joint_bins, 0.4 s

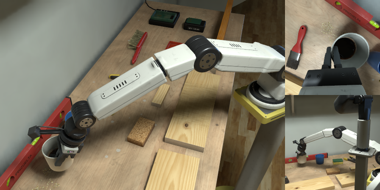R joints 5 65 48 -5 37 3, 826 -73 114, 49 -9 -87, -10 -99 5, 6. Camera 820 470 805, -33 -67 -67, -90 44 0

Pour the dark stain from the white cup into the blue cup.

141 92 168 130 124 153 1
